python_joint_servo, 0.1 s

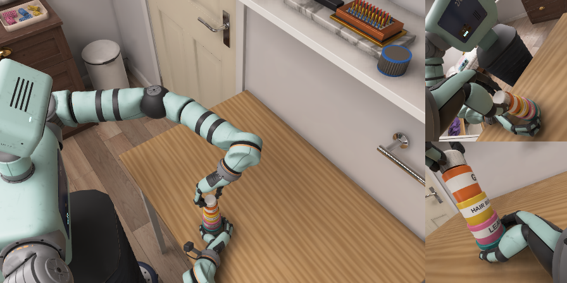R joints 38 52 -60 106 15 -5 115, 461 -43 20, -9 93 -37, 100 9 0, 52, tips 14 8 105, 19 72 105, 4 73 105. L joints 100 16 -75 54 -103 131 20, 461 -42 162, 0 -1 -100, 99 11 0, 26, tips 13 -19 104, 18 -57 106, 3 -58 105. Torso joints 217. Base. Camera 353 -604 1062, 14 64 -76, 96 -27 -4
right.servo_j([0.660, 0.900, -1.047, 1.844, 0.267, -0.087, 2.005])
right.gripper.move(0.052)
right.move_thumb(0.014, 0.008, 0.105)
right.move_index(0.019, 0.072, 0.105)
right.move_middle(0.004, 0.073, 0.105)
left.servo_j([1.738, 0.280, -1.301, 0.936, -1.796, 2.288, 0.343])
left.gripper.move(0.026)
left.move_thumb(0.013, -0.019, 0.104)
left.move_index(0.018, -0.057, 0.106)
left.move_middle(0.003, -0.058, 0.105)
torso.move(0.217)
base.move(0.000, 0.000, 0.000)

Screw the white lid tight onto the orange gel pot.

right.servo_j([0.661, 0.901, -1.051, 1.840, 0.268, -0.086, 2.005])
right.gripper.move(0.037)
right.move_thumb(0.014, 0.040, 0.098)
right.move_index(0.017, 0.050, 0.102)
right.move_middle(0.004, 0.061, 0.104)
left.servo_j([1.902, 0.153, -1.596, 0.783, -1.828, 2.497, -0.293])
left.gripper.move(0.011)
left.move_thumb(0.014, -0.040, 0.099)
left.move_index(0.017, -0.043, 0.101)
left.move_middle(0.004, -0.052, 0.103)
